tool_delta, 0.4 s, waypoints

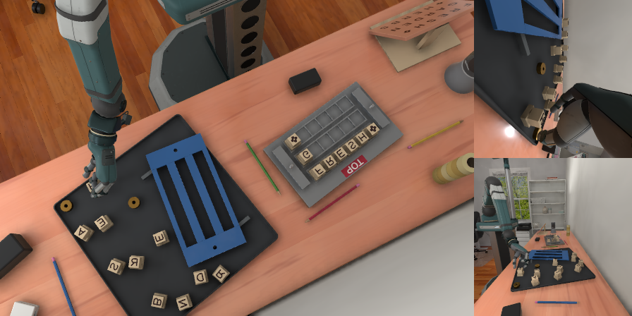R -379 1041 193, -65 68 -34, 42 -4 -90, 27, tips 15 18 125, 15 75 126, 6 44 74. Base. Camera 1849, 0 97 24, 100 0 0

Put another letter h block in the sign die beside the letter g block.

R515499509496489497488t500508500i500491500m500500500 B500500500
